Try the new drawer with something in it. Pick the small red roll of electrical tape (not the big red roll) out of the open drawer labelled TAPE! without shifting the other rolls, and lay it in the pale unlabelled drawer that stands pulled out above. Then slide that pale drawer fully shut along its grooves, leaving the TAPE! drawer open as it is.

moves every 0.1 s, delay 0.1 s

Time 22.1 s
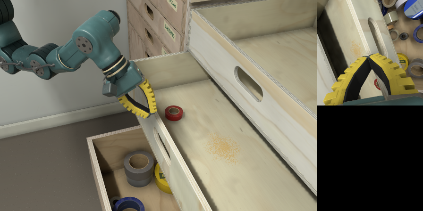C539 R498632398559579484419557484000e421626452

R495516482508501483500
R496517484508500484500
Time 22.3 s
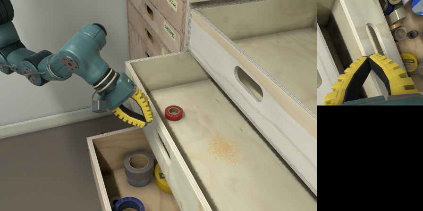C539 R496635394569572488427568489000e415631450

R498517485508499484500
R500516486508499484500
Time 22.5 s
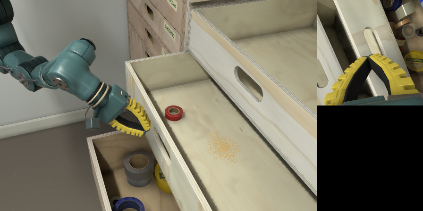C539 R495639390577563492436577493000e411635449

R501516489508499486500
R503514493506499488500
